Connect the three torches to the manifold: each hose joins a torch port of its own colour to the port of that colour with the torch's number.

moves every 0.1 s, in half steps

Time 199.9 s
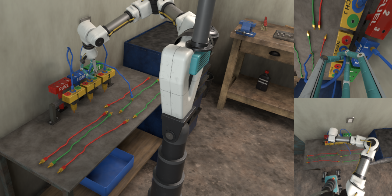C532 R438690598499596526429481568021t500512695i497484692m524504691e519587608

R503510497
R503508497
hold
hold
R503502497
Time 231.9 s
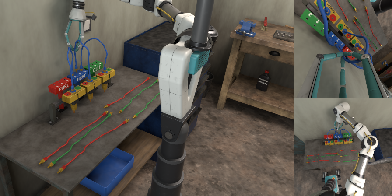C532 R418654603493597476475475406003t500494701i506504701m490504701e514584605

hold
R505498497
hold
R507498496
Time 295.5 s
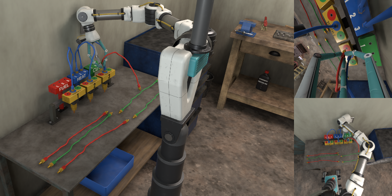C532 R450683618531594487492516598009t500490698i511506697m492507699e518602608

hold
hold
R499498494509500494500
R496500491516498490500
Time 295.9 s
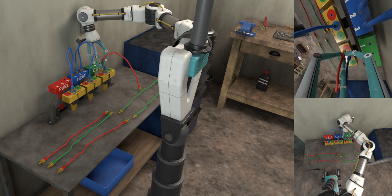C532 R450683618531594488492515599009t500490698i511506697m492507699e518602608

R493506487522496487500e464494480
R493508489520496487500
R496510491514496491500
R499512494
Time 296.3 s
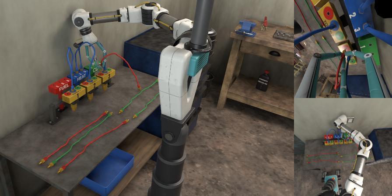C532 R449685617537593498491506599009t500490698i511506697m492507699e513601606

R501516498
R501516498502500500500
R501518498
R501518496
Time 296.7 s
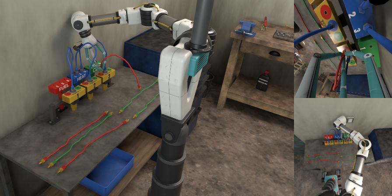C532 R449687617538593499491504599009t500490698i510506697m492507699e512603605

R501516496
Rt500518494i483490493m523485489
Rt500520492i481488491m526483487
Rt500522491i478486490m528481485
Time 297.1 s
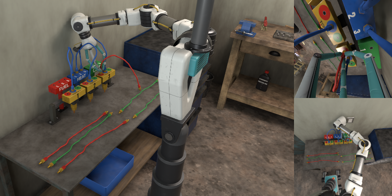C532 R449689617538593500491504599008t500491698i510506697m492507699e511604605

hold
hold
R506502499501500514500t500511496i489493495m515490493
R510500498501500529500t500499500i500500501m500500501
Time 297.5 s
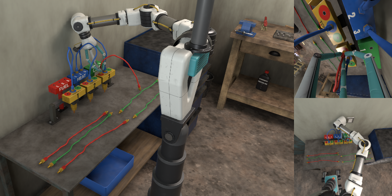C532 R449689617537593500491504599008t500491698i510506697m492507699e512604605

R514498499501500541500i501500500m499500500
R516496498500500545500t500499500i502501500m499501500
R514494497501500547500t500499500m499501499
R513492495500500545500
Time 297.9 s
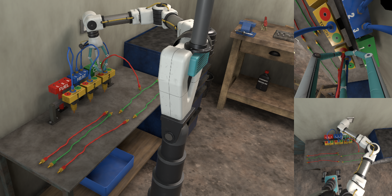C532 R449689617515599501490501599013t500488698i512508697m490508699e529603614

R509492496500500535500
Ri499499500
Ri497499500
hold
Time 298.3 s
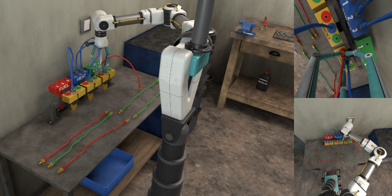C532 R449689617500600501490500599013t500488698i511507697m489509699e540604617

hold
hold
R499494496t500500501i502500502m498498500
R499492494t500502501i500499502
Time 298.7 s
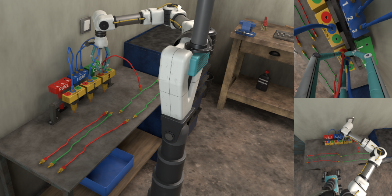C532 R449689617500600500490500599013t500488699i511507698m488509699e540604617

hold
Rt500502500i497498500
R499496496t500506498i492495497m509495497
Rt500510496i487492494m515491494
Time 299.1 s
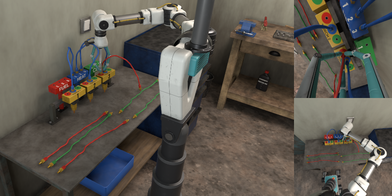C532 R449688617500600500490500599011t500490699i509506699m487508699e540604617

Rt500512495i485491493m518490493
Rt500514495i483490492m520489492
Rt500515494i481489491m522488491
Rm522487491
